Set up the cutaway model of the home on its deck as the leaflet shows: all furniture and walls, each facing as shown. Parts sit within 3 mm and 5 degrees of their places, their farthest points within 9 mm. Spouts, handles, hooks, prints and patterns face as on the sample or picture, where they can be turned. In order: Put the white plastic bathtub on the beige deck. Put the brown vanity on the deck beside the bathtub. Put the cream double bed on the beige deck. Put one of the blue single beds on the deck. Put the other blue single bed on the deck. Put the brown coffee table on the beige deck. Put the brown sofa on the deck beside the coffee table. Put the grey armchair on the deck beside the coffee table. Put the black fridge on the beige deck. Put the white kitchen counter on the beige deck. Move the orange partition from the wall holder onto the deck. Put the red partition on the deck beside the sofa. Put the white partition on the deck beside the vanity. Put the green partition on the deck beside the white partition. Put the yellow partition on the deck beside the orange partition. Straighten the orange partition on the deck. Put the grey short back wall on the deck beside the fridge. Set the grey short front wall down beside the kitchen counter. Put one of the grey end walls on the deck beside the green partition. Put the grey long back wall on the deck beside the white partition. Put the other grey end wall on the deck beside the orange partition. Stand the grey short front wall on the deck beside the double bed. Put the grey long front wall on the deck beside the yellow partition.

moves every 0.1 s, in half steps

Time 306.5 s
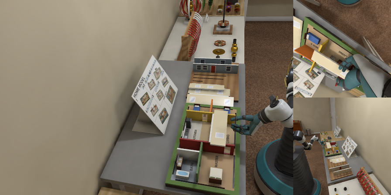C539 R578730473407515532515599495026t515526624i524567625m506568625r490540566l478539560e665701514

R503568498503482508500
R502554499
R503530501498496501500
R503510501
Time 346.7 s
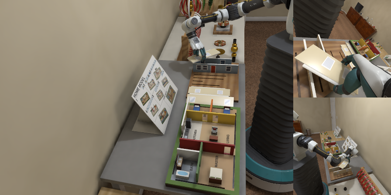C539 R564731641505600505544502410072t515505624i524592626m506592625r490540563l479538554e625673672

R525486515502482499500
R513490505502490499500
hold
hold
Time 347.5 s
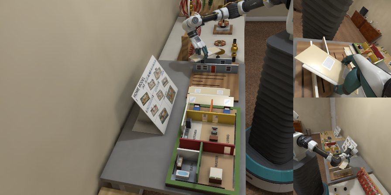C539 R566729641504600505550503413072t515505624i524592626m506592625r490540563l479538554e626671673

B514508532
B520513548
B525516560
R500498493 B529519568
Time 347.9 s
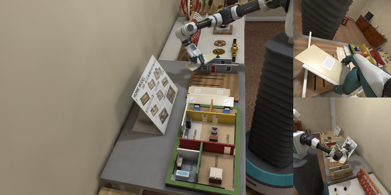C539 R553729611504600506562503422072t515505624i524592626m506592625r490540563l479538554e610671655

B530519570
B528519567
B525517561
B520513549
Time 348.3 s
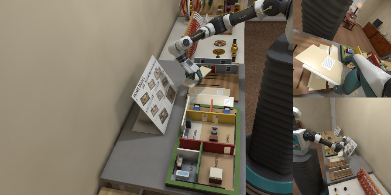C539 R543730571503600507576503435072t515505624i524592626m506592625r490540563l479538554e590671625

B514509534
B508505519
B505501511
B509500518
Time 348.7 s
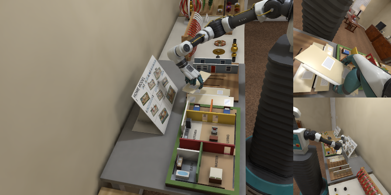C539 R542729560502600507579503439072t515505624i524592626m506592625r490540563l479538554e585670613

B517502534
B524504549
B530506561
B534507568
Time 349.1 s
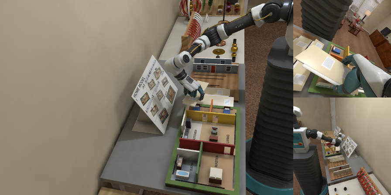C539 R537730528501600507588502452072t515505624i524592626m506592625r490540563l479538554e573672590

B535507570
B533506568
B529505560
B522504547
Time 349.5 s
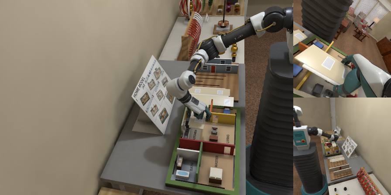C539 R539730487500600508595503469072t515505624i524592626m506592625r490540563l479538554e562671555

B515503533
B507501516
hold
hold
